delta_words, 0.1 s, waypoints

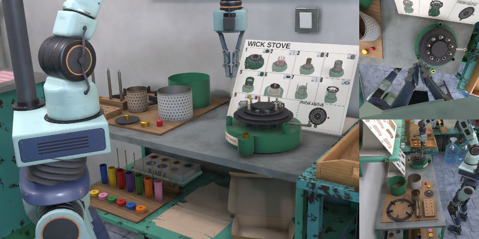R 141 317 1410, -1 100 0, 97 1 -23, 5. Base. Camera 1408, -2 31 95, 100 5 0

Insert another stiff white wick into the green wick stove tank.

R right 40 up 3 near 30 ccw 1 close 5 B500500500
